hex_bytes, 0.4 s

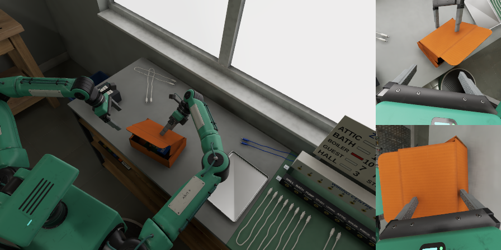R -68 976 684, -59 70 -40, 29 65 71, 110. L -282 866 670, 48 88 0, 17 -9 -98, 110. Base. Camera 1888, 3 80 59, 100 -4 0

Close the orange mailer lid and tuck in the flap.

8008008008008008000009819269185CB6F2A58000800800800
